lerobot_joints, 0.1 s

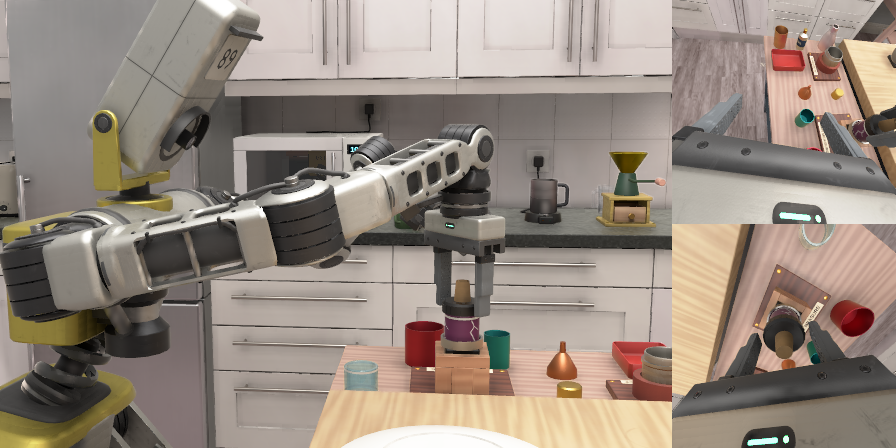R joints 101 -7 -80 53 -86 104 -167, 490 67 131, 0 0 -100, -74 67 0, 67. L joints 52 61 -21 128 -121 89 38, 480 277 180, 79 -10 -61, -12 -99 0, 110. Torso joints 225. Base. Camera 600 -1003 397, -26 96 -15, 97 26 -1
{"right_j1.pos": 101.3, "right_j2.pos": -6.8, "right_j3.pos": -79.5, "right_j4.pos": 52.7, "right_j5.pos": -86.4, "right_j6.pos": 104.0, "right_j7.pos": -167.0, "right_grip.pos": 61, "left_j1.pos": 52.1, "left_j2.pos": 61.1, "left_j3.pos": -21.3, "left_j4.pos": 127.7, "left_j5.pos": -121.3, "left_j6.pos": 88.8, "left_j7.pos": 38.3, "left_grip.pos": 100, "t1.pos": 224.6, "forward.pos": 0.0, "left.pos": 0.0, "turn_left.pos": 0.0}

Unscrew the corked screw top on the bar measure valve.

{"right_j1.pos": 101.3, "right_j2.pos": -6.8, "right_j3.pos": -79.6, "right_j4.pos": 52.7, "right_j5.pos": -86.3, "right_j6.pos": 104.0, "right_j7.pos": -165.0, "right_grip.pos": 61, "left_j1.pos": 52.1, "left_j2.pos": 61.1, "left_j3.pos": -21.3, "left_j4.pos": 127.7, "left_j5.pos": -121.3, "left_j6.pos": 88.8, "left_j7.pos": 38.3, "left_grip.pos": 100, "t1.pos": 224.6, "forward.pos": -0.2, "left.pos": 0.0, "turn_left.pos": 0.0}
